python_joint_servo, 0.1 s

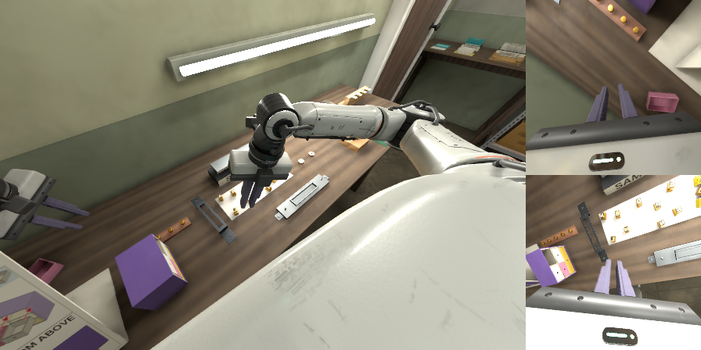R joints 63 54 -65 129 -101 87 -90, 370 -147 137, 10 24 -97, -32 -91 -26, 13. L joints 106 40 -123 83 -79 56 -89, 585 253 114, 22 -9 -97, -77 60 -23, 24. Torso joints 386. Base. Camera 135 -42 551, 54 -36 -76, -55 -84 0
right.servo_j([1.100, 0.943, -1.131, 2.254, -1.761, 1.512, -1.569])
right.gripper.move(0.013)
left.servo_j([1.844, 0.705, -2.148, 1.457, -1.379, 0.982, -1.549])
left.gripper.move(0.024)
torso.move(0.386)
base.move(0.000, 0.000, 0.000)

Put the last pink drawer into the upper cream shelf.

left.servo_j([1.781, 0.709, -2.125, 1.275, -1.299, 1.097, -1.811])
